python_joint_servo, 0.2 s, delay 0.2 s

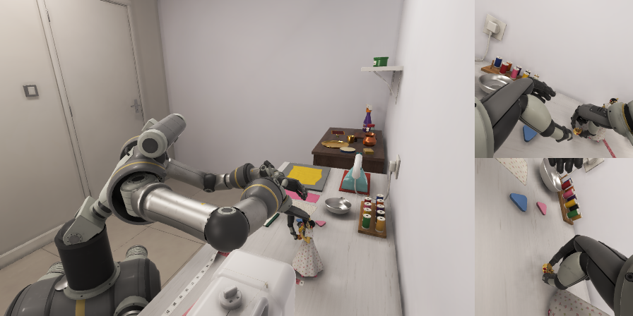R joints 146 62 -101 116 48 -80 59, 755 -301 35, -3 -33 -94, 100 -9 0, 8, tips 13 24 104, 13 51 106, 5 37 61, -9 34 54, -18 33 49. L joints 104 7 -43 76 -90 45 -151, 801 -168 115, -37 -88 -30, -90 42 -12, 66, tips 13 0 105, 18 -78 105, 3 -79 105, -10 -79 102, -23 -80 90. Torso joints 24. Camera 339 -943 567, 29 90 -32, 95 -31 -3
right.servo_j([2.556, 1.079, -1.768, 2.022, 0.840, -1.400, 1.025])
right.gripper.move(0.008)
right.move_thumb(0.013, 0.024, 0.104)
right.move_index(0.013, 0.051, 0.106)
right.move_middle(0.005, 0.037, 0.061)
right.move_ring(-0.009, 0.034, 0.054)
right.move_little(-0.018, 0.033, 0.049)
left.servo_j([1.820, 0.125, -0.757, 1.331, -1.576, 0.788, -2.634])
left.gripper.move(0.066)
left.move_thumb(0.013, 0.000, 0.105)
left.move_index(0.018, -0.078, 0.105)
left.move_middle(0.003, -0.079, 0.105)
left.move_ring(-0.010, -0.079, 0.102)
left.move_little(-0.023, -0.080, 0.090)
torso.move(0.024)

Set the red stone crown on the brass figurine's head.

right.servo_j([2.629, 1.127, -1.627, 2.029, 0.988, -1.454, 0.811])
right.gripper.move(0.004)
right.move_thumb(0.012, 0.026, 0.104)
right.move_index(0.014, 0.050, 0.105)
right.move_middle(0.005, 0.037, 0.060)
left.servo_j([1.820, 0.108, -0.772, 1.330, -1.597, 0.772, -2.617])
left.gripper.move(0.065)
left.move_index(0.018, -0.078, 0.104)
left.move_middle(0.003, -0.078, 0.105)
left.move_ring(-0.010, -0.076, 0.102)
left.move_little(-0.023, -0.077, 0.091)
